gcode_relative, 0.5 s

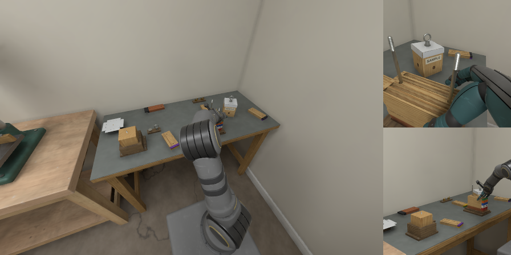R 551 -228 114, 63 0 -78, -1 -100 0, 72, tips 13 -3 104, 18 82 106, 4 82 105. Base. Camera 17 131 631, 68 -24 -69, -34 -94 0

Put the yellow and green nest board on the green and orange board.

G91 G1 X-8.3 Y-0.3 Z64.1
